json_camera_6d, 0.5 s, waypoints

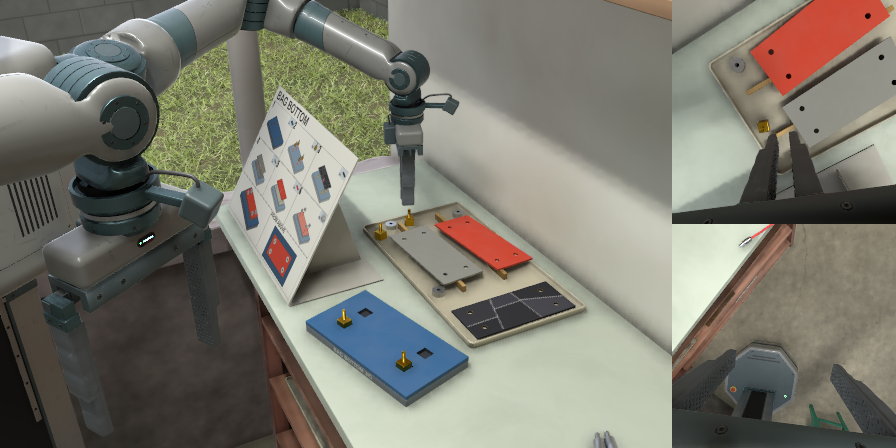R -166 138 694, 5 87 50, -56 44 -70, 128. L 145 -56 1520, 5 87 49, 2 49 -87, 16. Camera 809, -5 -86 -50
{"right": {"position": [-0.166, 0.138, 0.694], "rotation": [0.824, 0.246, -0.510, -0.564, 0.437, -0.700], "gripper": 0.128}, "left": {"position": [0.145, -0.056, 1.520], "rotation": [0.998, -0.055, -0.005, 0.023, 0.492, -0.870], "gripper": 0.016}}

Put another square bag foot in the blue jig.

{"right": {"position": [-0.165, 0.138, 0.693], "rotation": [0.824, 0.247, -0.510, -0.565, 0.437, -0.700], "gripper": 0.128}, "left": {"position": [0.152, -0.051, 1.563], "rotation": [0.997, -0.069, 0.016, 0.048, 0.495, -0.868], "gripper": 0.016}}
